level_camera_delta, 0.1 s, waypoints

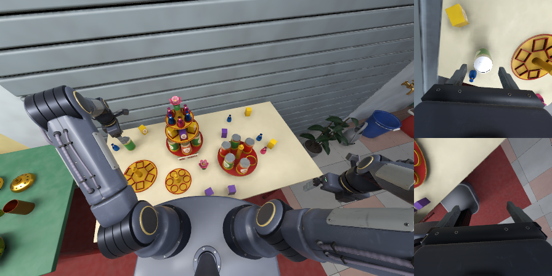R 439 575 134, 0 100 0, 95 0 -33, 110. L -472 671 460, 0 100 0, 50 0 -87, 74. Base. Head 0 56. Camera 795, 0 83 56, 100 0 0

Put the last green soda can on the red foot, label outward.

R501500500500500501500 L500519500499500500500 B500500500 E495499
